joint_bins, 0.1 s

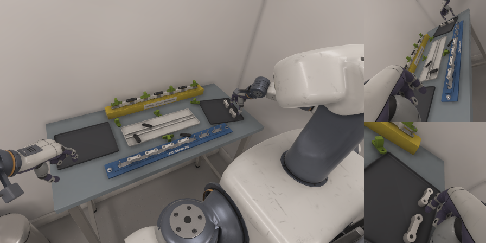R joints 53 71 -59 105 49 -64 53, 565 -400 55, 0 0 -100, 97 -24 0, 45, tips 15 6 124, 15 87 125, 7 44 74, -10 40 66, -21 39 59. L joints 80 99 -76 105 137 -65 -63, 420 410 201, 13 -22 -97, -49 84 -26, 34, tips 15 -13 124, 15 -80 125, 7 -43 74, -10 -40 66, -22 -39 60. Torso joints 681. Base. Camera -21 321 712, 62 -41 -67, -49 -87 8

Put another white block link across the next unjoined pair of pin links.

127 126 127 125 127 130 127 118 128 128 128 128 128 128 128 128 128 128 128 128 128 128 128 128 128 128 128 128 128 128 92 128 128 128 128 128 128 128 128 128 128 128 128 128 128 128 128 128 128 128
